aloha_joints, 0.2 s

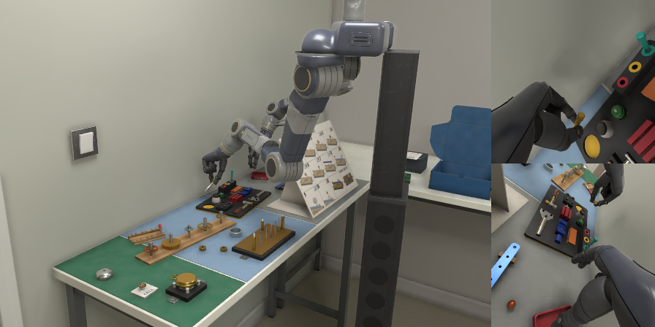R joints 76 70 -112 64 122 -60 -97, 425 -383 88, 0 0 -100, 33 94 0, 95, tips 15 -8 124, 24 102 125, 6 102 125, -10 40 66, -21 39 59. L joints -36 27 -9 68 -23 -66 25, 509 -78 95, 7 20 -98, -94 33 0, 0, tips 15 -37 124, 16 -56 125, 7 -45 63, -10 -43 56, -22 -42 51. Torso joints 772. Base. Camera -159 1393 666, 33 -90 -30, -94 -35 2
[-0.632, 0.476, -0.150, 1.191, -0.394, -1.158, 0.442, 0.00, 0.015, -0.037, 0.124, 0.016, -0.056, 0.125, 0.007, -0.045, 0.063, -0.010, -0.043, 0.056, -0.022, -0.042, 0.051, 1.326, 1.218, -1.956, 1.125, 2.133, -1.039, -1.700, 0.99, 0.015, -0.008, 0.124, 0.024, 0.102, 0.125, 0.006, 0.102, 0.125, -0.010, 0.040, 0.066, -0.021, 0.039, 0.059, 0.772, 0.000, 0.000, 0.000]

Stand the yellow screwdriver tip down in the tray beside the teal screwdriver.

[-0.616, 0.472, -0.108, 1.213, -0.265, -1.105, 0.440, 0.00, 0.016, -0.048, 0.120, 0.018, -0.046, 0.122, 0.007, -0.045, 0.062, -0.010, -0.043, 0.056, -0.021, -0.041, 0.052, 1.327, 1.218, -1.956, 1.126, 2.133, -1.038, -1.699, 0.99, 0.015, -0.008, 0.124, 0.024, 0.102, 0.125, 0.006, 0.102, 0.125, -0.010, 0.040, 0.066, -0.021, 0.039, 0.059, 0.772, 0.000, 0.000, 0.000]
